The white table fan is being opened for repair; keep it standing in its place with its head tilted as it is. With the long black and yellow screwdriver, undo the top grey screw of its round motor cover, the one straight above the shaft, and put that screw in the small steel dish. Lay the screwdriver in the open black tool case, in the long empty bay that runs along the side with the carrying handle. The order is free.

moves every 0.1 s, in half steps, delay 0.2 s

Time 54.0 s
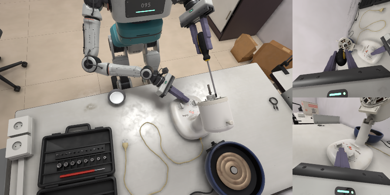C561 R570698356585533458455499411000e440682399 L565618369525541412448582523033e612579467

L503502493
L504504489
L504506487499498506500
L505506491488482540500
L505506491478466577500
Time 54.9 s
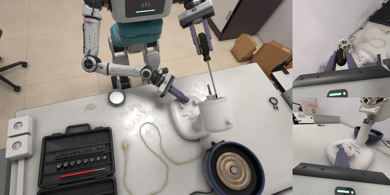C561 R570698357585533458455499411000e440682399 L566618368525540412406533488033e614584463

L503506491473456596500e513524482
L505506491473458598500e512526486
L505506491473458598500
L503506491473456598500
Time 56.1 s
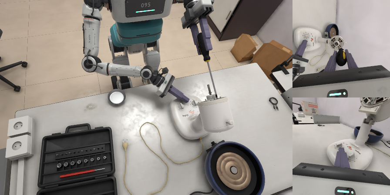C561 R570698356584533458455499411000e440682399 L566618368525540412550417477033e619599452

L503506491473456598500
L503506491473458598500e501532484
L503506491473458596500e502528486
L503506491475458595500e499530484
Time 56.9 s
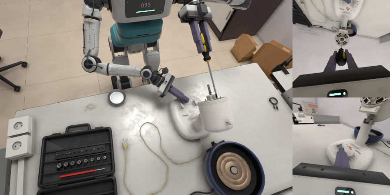C561 R570698356584533458455499411000e440682399 L566618369526540412571554545033e619612444

L501506492473456596500
L501506492476460589500
L503504491485476557500
hold
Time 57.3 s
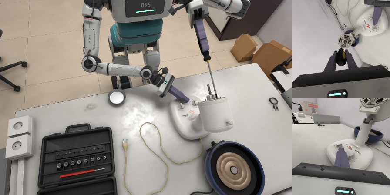C561 R570698356584533458455499411000e440682399 L565618369526540412503591542033e616621439

hold
L503506491500500502500
hold
L500504498
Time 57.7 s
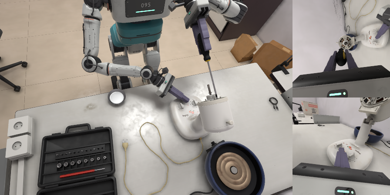C561 R570698357584533458455499411000e440682399 L566618369526540412493591540033e616622438

L498500502501504496500
L499500504512520462500e509476515
L500500500522536423500
L502500498526542409500
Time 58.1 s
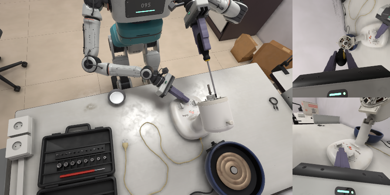C561 R570698356585533458455499411000e440682399 L565618369525541412508590544033e617620440

L502502498528542408500
L502502498527544406500
L501502496527544406500e506464523
L502502498527544406500
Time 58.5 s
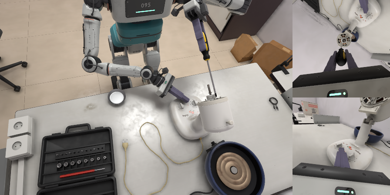C561 R570698356585533458455499410000e440682399 L565617370525541412581540542033e619612444

L502502498527544406500
L504502497527544406500
L501502496527544406500e501468520
L501502496528544408500
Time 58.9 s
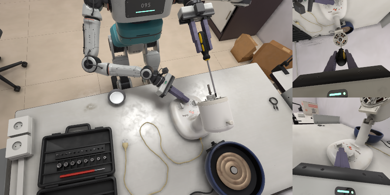C561 R570698356585533458455499411000e440682399 L565617370525541412594467512033e619605449

L502502498528544408500
L502502498527544406500
L502504498527544406500e495472519
L502502498527544406500
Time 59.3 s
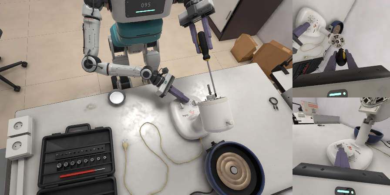C561 R570698356585533458455499411000e440681399 L565617370525541412554419478033e619599453

L502500498525544407500
L501502496527544406500
L501504496527544406500e493474517
L501502496527544406500
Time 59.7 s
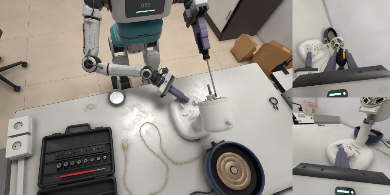C561 R570698356585533458455499411000e440682399 L565617370525541412478414454033e618594456

L502502498527542406500
L504502497527542406500
L502502498527544406500e491476520
L502502498527544406500
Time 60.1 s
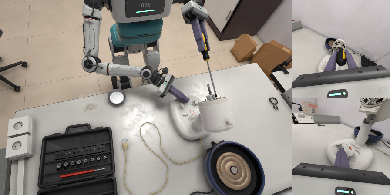C561 R570698356585533458455499411000e440682399 L565618369525541412416465459033e617588460

L502502498527544406500
L501502496527544406500
L501502496527544406500e488476516
L502502498527544406500
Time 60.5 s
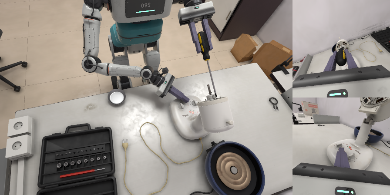C561 R571698356585533458455499410000e440682399 L565618369525541412411546496033e615584463

L502502498524540413500
L502502498516524447500
L501502496505508481500
hold
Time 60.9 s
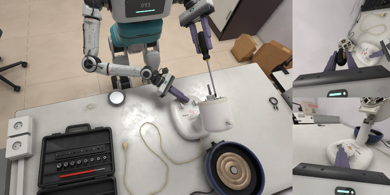C561 R570698356585533458455499411000e440682399 L565617370525541412447581523033e613580466

hold
hold
L502502498
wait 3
L503502495
L505502493
L507506491
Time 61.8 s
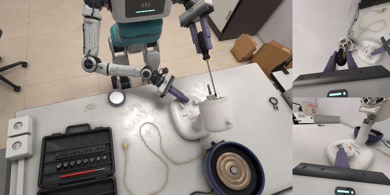C561 R570698356585533458455499411000e440682399 L565618370525541412448582523033e613580466

L506506489499498506500
L503506491488482540500
L503506491478464577500e506514487
L503506491475458593500e508518487
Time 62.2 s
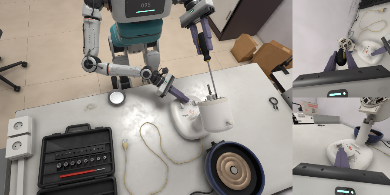C561 R570698357584533458455499411000e440682399 L566618369525541412443579520033e613581465

L505504491473456598500e512522486
L505506491473456598500
L505506491473456596500
L503506491473456596500
